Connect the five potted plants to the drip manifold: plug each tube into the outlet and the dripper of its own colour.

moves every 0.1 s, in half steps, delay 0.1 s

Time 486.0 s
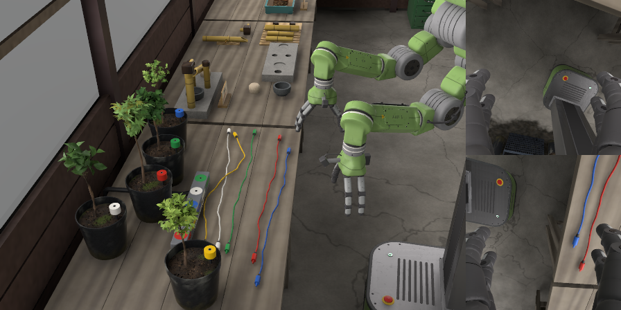C534 R563749659496600496400496500126t518426647i518574647m482574647r482426647e635707687 L571750565496600501489499599126t518574647i518426647m482426647r482574647e640703601

R502498500 L502498500
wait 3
R504500503
L504498503
hold
hold
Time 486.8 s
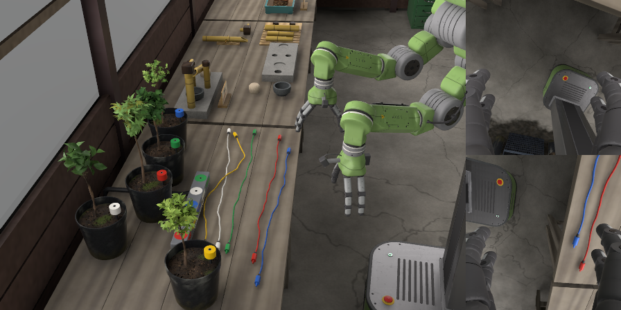C534 R563750659496600496400496500126t518426647i518574647m482574647r482426647e635707687 L571750565496600501489499599126t518574647i518426647m482426647r482574647e640703601

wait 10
R499498504502498502500 L500500502t500499500i500501500m500501500r500499500
R491500519509492508500t500506500i500494500m500494500r500506500 L492502501500506498500t500494500i500506500m500506500r500494500
R481504535516482513500t500512500i500489500m500489500r500511500 L484502501500510498500t500488500i500512500m500512500r500488500
R472508552525474517500t500511500i500489500m500489500r500511500 L477504502501516496500t500488500i500512500m500512500r500488500
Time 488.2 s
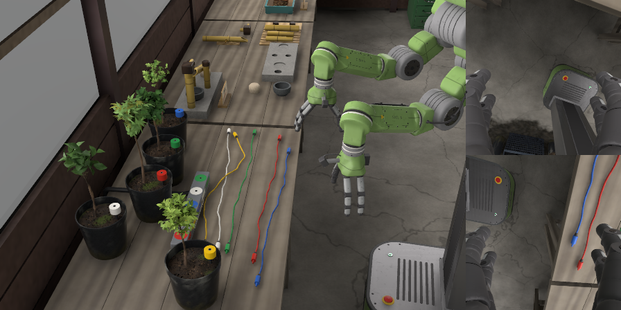C534 R561750661493600499400493496125t518429647i518570647m482570647r482430647e636707687 L570750565497600501491499600125t518570647i518430647m482430647r482570647e638703600

R468508565533468520500t500509499i500489499m500489499r500511499 L475504504501518496500t500491500i500511500m500511500r500489500
R462508576541462522500t500506500i500489500m500489500r500511500 L474502508499522496500t500494500i500511500m500511500r500489500
R458506584545458522500t500505500i500489500m500489500r500511500 L476500510498522498500t500495500i500511500m500511500r500489500
R460500584549456519500t500506500i500488500m500488500r500512500 L481498515500524500500t500495500i500511500m500511500r500489500
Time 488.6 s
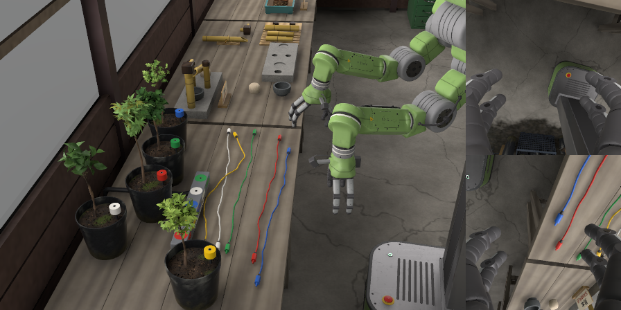C534 R553752676477595520406484469098t518442647i518556647m482556647r482444647e639709689 L564751566501600501505499600098t518558647i518444647m482444647r482556647e632703598

R462498585552456517500t500507500i500489498m500489498r500511498 L485498518500522500500t500494500i500511498m500511498r500489498
R465496581554458514500t500508500i500489494m500489494r500511494 L489498518500522500500t500493499i500511493m500511493r500489493
R467492579555458512500t500508500i500488488m500488488r500512488 L492496521498522502500t500492500i500512489m500512489r500488489
R472490578555458508500t500508499i500487486m500487486r500513486 L494496521498522502500t500491498i500513486m500513486r500487486
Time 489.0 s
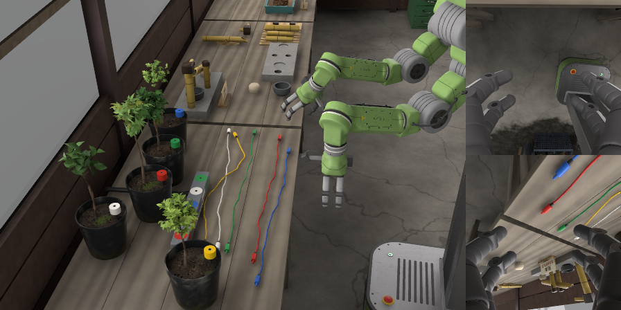C534 R543751695456578544425495434072t518451647i518539641m482539641r482461641e644712691 L560751570501600500523499597072t518549646i518461641m482461641r482539641e630703598

R476488575556460506500t500509494i500489489m500489489r500511489 L494496523500522502500t500491495i500511490m500511490r500489490
R479486571558460502500t500509491i500489494m500489494r500511494 L496494524500522502500t500491491i500510494m500510494r500490494
R482484568559462500500t500510488i500490498m500490498r500510498 L496494524499520504500t500491488i500509498m500509498r500491498
R487484563559464498500t500511489i500495500m500495500r500505500 L498494522497520504500t500488489i500506499m500506499r500494499
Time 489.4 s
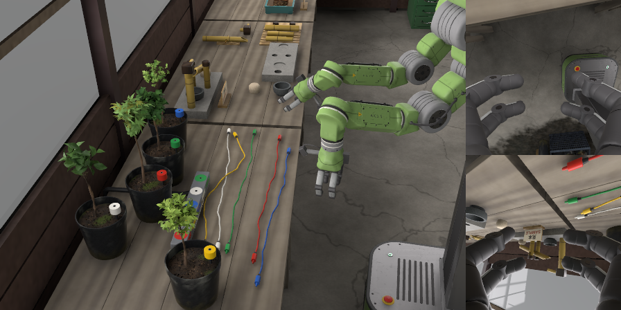C534 R538748709442560555444520419050t518462640i518527631m482527631r482473631e650715694 L559750574500600500536501593050t518539640i518473631m482473631r482527631e631703599

R489482559560464497500t500510492i500496500m500496500r500504500 L498496524497520504500t500490493i500505500m500505500r500495500
R492482555562466493500t500508496 L498494524499520504500t500492497
R492482553563468491500t500508499m500498500 L498494524499520504500t500493499
R495484550561470491500t500505499i500496498m500496498r500504498 L500494524499520504500t500496499i500503499m500503499r500497499
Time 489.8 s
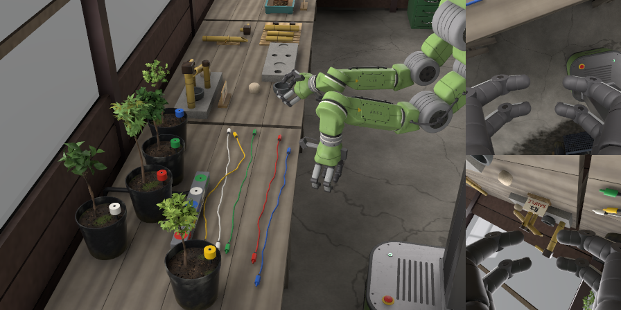C534 R535744721429538560466556424033t518474630i518522630m482522630r482478630e656718697 L558749578497600499549503587032t518527631i518478631m482478631r482522631e632704600

R500484547561470489500t500512495i500484492m500484492r500516492 L500496524497520504500t500489495i500515493m500515493r500485493
R503484541561472487500t500502500i500500501m500500501r500500501 L500496524497520504500t500497500i500499500m500499500r500501500
R503484539562474485500t500506498i500491497m500491497r500509497 L500494524499520504500i500497501m500497501r500503501e507512505
R506486536562474485500t500496503i500508504m500508504r500492504e523500506 L500494524499520506500
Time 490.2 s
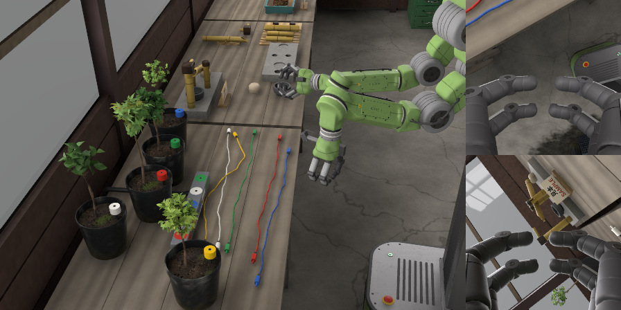C534 R534740730420520556487586451017t518482628i518514628m482514628r482486628e661719699 L557749583494600497561506579018t518519629i518485628m482485628r482515628e634706601

R506486534562474485500i500506502m500506502r500494502 L500496524499522506500
R509488530560476482500 L500496524497520506500t500501500
R509494528560478480500 L501498527497520504500
R511494526562478481500 L499494526499520504500
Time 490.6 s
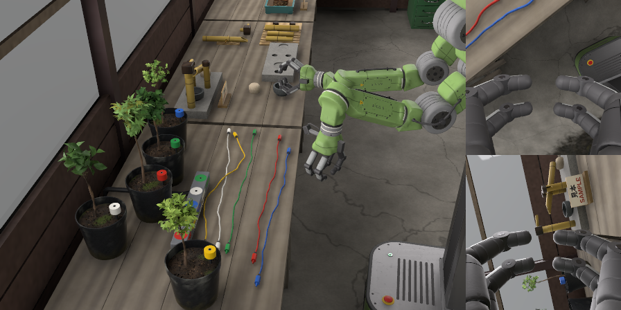C534 R534737736412508547504600492025t518479631i518520630m482520630r482480630e666719700 L557748588490599497572509569026t518521631i518479630m482479630r482521630e637707602

R511494526563478479500 L499496526499520506500
R512496524561480476500 L500498524499520506500
R512498523559480476500 L502496525497520506500
R514500523559480476500 L500496524499520506500
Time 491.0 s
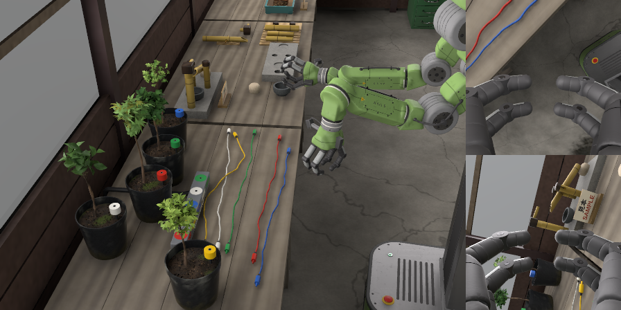C534 R536737742406504534519589542026t518479631i518521630m482521630r482479630e668720699 L556747594485599497582514556026t518521631i518479630m482479630r482521630e639708603

R516502523560480474500 L499496526499520506500e510512502
R516504523560480474500e504506499 L499498526499520506500e508514501
R518504524560478474500 L501498527497520506500
R520504524560478474500 L502496525497518506500
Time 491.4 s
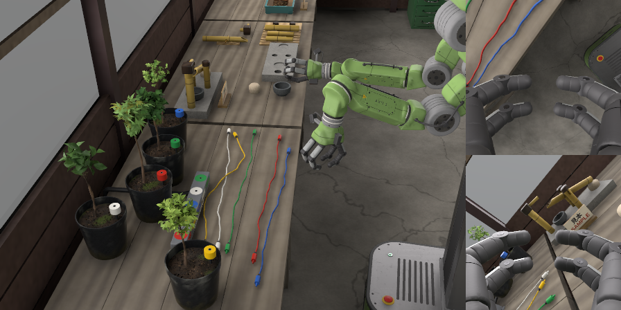C534 R539738746403509524524563574026t518479631i518521630m482521630r482479630e669722699 L556747599481598499588517545026t518521631i518479630m482479630r482521630e641710603

R520506526558478472500 L501496527499518506500
R522508526558478470500 L499498526499518506500
R524506527556478470500 L500498524499520506500
R528510527556478470500 L500498524499520506500
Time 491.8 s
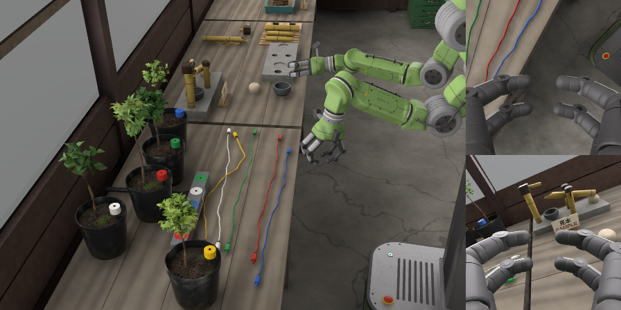C534 R543740751403521515519521596026t518479631i518521630m482521630r482479630e668722700 L555747605477597499592522533026t518521631i518479630m482479630r482521630e642711604

R532510528555476467500 L502498525499518508500
R533508530555476467500 L502500525499518508500
R537508531555476465500 L502500525497518506500
R539508531553474465500 L499498526497518506500
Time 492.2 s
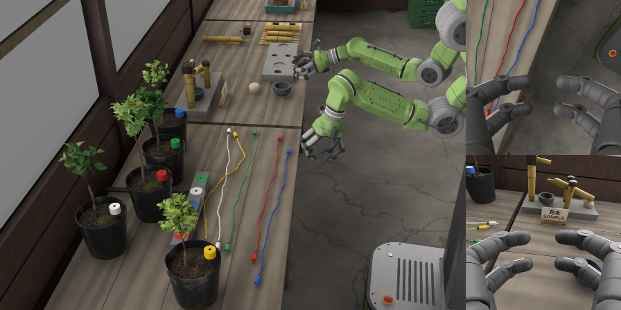C534 R549743757408538510502479598026t518479631i518521630m482521630r482479630e666721701 L555746610473596502594527519026t518521631i518479630m482479630r482521630e645712603

R543508534551474463500 L499498526499518506500
R547510535548474460500 L500498524499518508500
R550508536548474460500 L500498524499518508500
R554506536546472458500 L501500527499518506500
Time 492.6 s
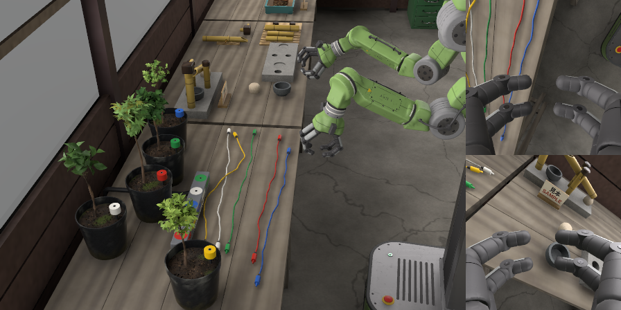C534 R559746764419558511475449582026t518479631i518521630m482521630r482479630e664720704 L554746616469595503595531507026t518521631i518479630m482479630r482521630e646713603

R558506537545472455500 L501500527499518506500
R563504536543472455500 L499500526499518508500
R565502536541472453500 L499500526499518508500
R565500534537472452500 L500500524499516506500
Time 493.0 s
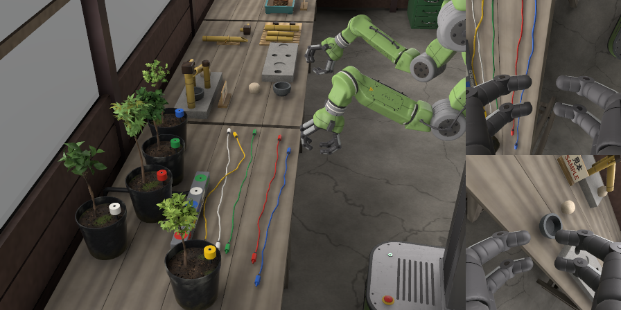C534 R572747772437576518442439555026t518479631i518521630m482521630r482479630e662719707 L554747621465593507593536494026t518521631i518479630m482479630r482521630e647714603

R563498532533474453500 L500498522499516506500
R558496529528476458500 L500500520499514506500
R550496525523480463500 L501500518499512506500
R539496519517484471500 L501500514499510504500
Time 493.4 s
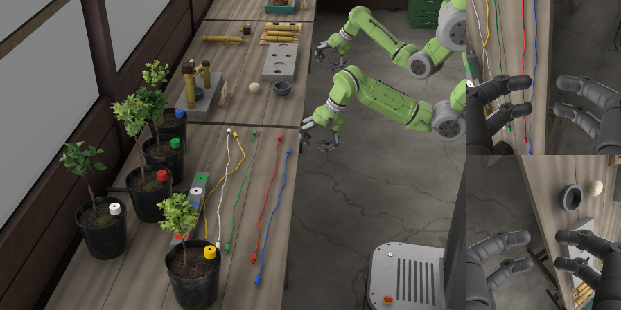C534 R585747779459587527417452529026t518479631i518521630m482521630r482479630e660718709 L553747626462592509591539484026t518521631i518479630m482479630r482521630e648714602

R532496514514488476500 L502500511500508502500
R519496506509494485500 L501500504500504502500
hold
L502498498
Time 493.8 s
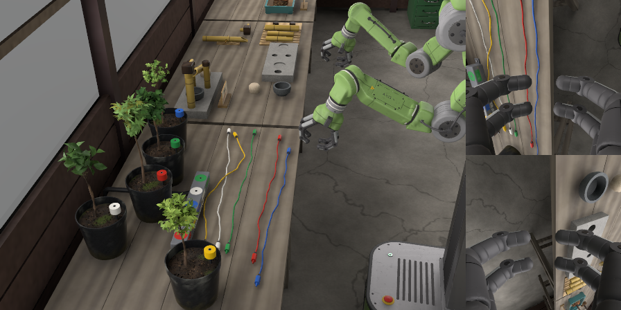C534 R590747782469590532409462519026t518479631i518521630m482521630r482479630e659717709 L553747628461591510589541479026t518521631i518479630m482479630r482521630e648715602

hold
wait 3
L503498496
hold
hold
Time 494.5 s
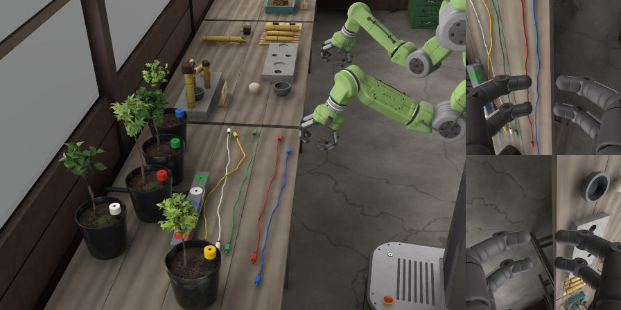C534 R590747782469590532409462519026t518479631i518521630m482521630r482479630e659717709 L553746628461591511589541479026t518521631i518479630m482479630r482521630e648714602

hold
R502498498 B501502500
L502500500 B505508501
B510517503
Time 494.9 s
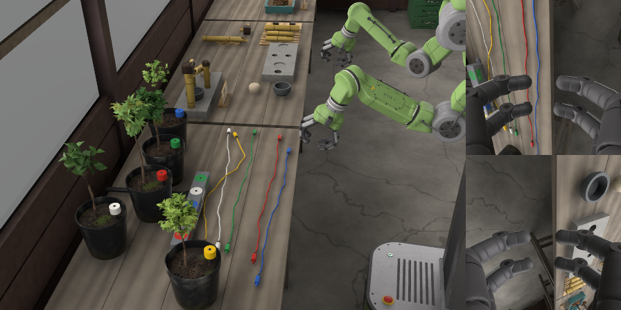C534 R590747781469590532409462519026t518479631i518521630m482521630r482479630e658717708 L553746628460591510589541479026t518521631i518479630m482479630r482521630e647714601

B516526505
B521534507
L494504491 B526542508
B530549509
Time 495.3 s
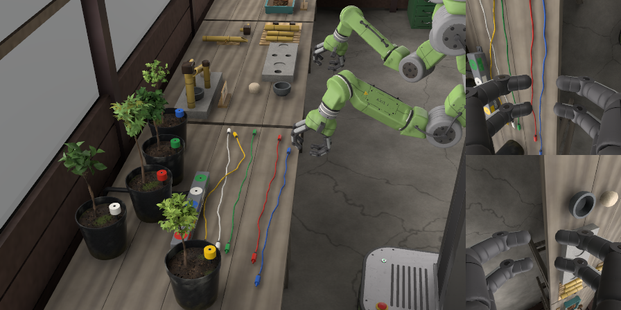C534 R576747768469590531409462517026t518479631i518521630m482521630r482479630e646717697 L542746614460591510589541481026t518521631i518479630m482479630r482521630e637715590

B533554510
B535557511
B536560511
B537561511
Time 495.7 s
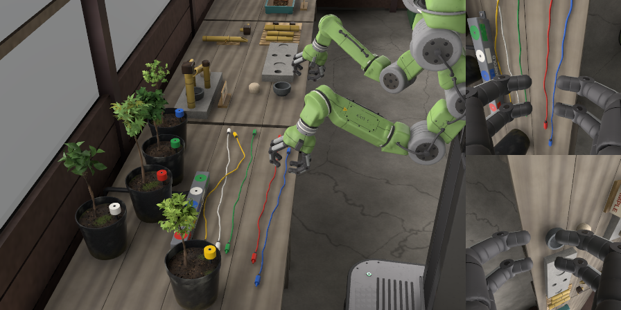C534 R552747746468590530409462515026t518479631i518521630m482521630r482479630e625717677 L523747591460591508590541484026t518521631i518479630m482479630r482521630e619714570

B537560511
R503498497 B536559511
B534556510
B531551509
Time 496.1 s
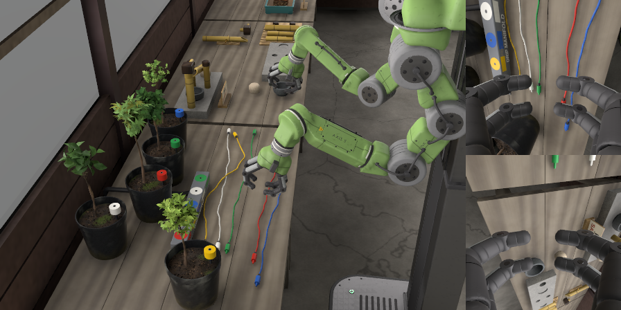C534 R526747719467590529408462511026t518479631i518521630m482521630r482479630e604717655 L502747563460591507590541487026t518521631i518479630m482479630r482521630e601714548

B527544508
B523538507
B519530506
B514522504
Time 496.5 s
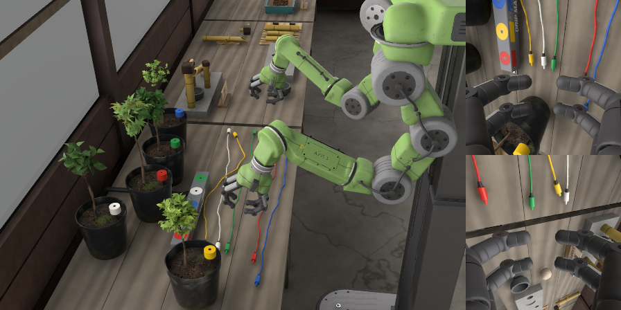C534 R512747703466590529408462510026t518479631i518521630m482521630r482479630e590717640 L492747547460591507591541489026t518521631i518479630m482479630r482521630e590714533

B508513503
hold
hold
hold
